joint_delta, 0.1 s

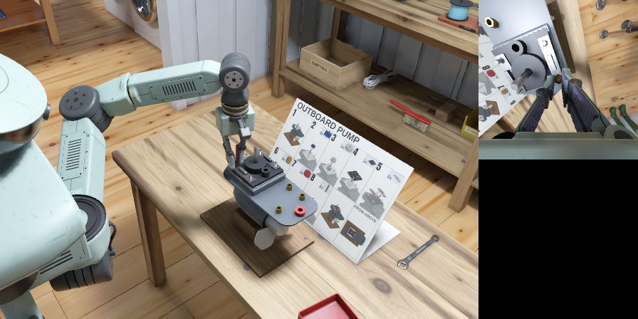R joints -67 107 71 103 69 104 68, 674 95 261, 0 0 -100, -94 34 0, 12. Torso joints 617. Base. Camera 112 -639 1008, 48 61 -63, 79 -61 0

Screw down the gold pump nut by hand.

R500500500500501500493488 B500500500
